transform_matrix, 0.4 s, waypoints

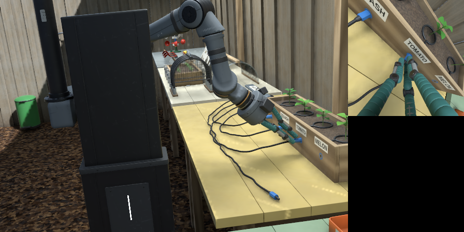R -27 -548 62, 0 -72 -69, 0 -69 72, 10. Base. Camera -1218 -91 526, 96 -6 -28, -9 -99 -9
matrix: 1.000 -0.001 -0.004 -0.027 -0.004 -0.693 -0.721 -0.548 -0.002 0.721 -0.693 0.062; gripper: 0.010
base: 0.000 0.000 0.000

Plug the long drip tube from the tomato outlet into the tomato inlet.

matrix: 1.000 -0.002 -0.003 -0.028 -0.004 -0.691 -0.723 -0.547 -0.001 0.723 -0.691 0.063; gripper: 0.030
